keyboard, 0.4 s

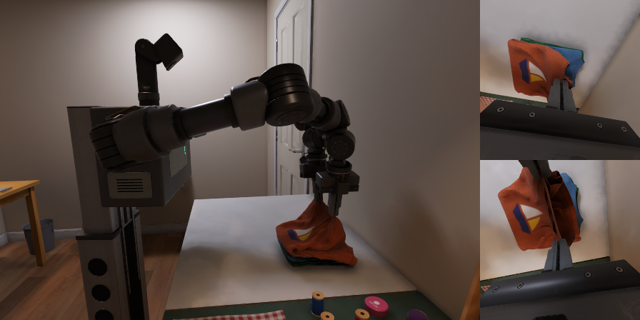R 273 301 753, 0 99 16, 100 -1 7, 3. L 263 301 874, 2 98 -17, 100 -1 7, 3. Base. Camera 468, 0 18 98, 100 2 0

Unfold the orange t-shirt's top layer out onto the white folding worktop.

R> d23 f43 w4 j1 z2 L> d24 f44 w3 j1 x2
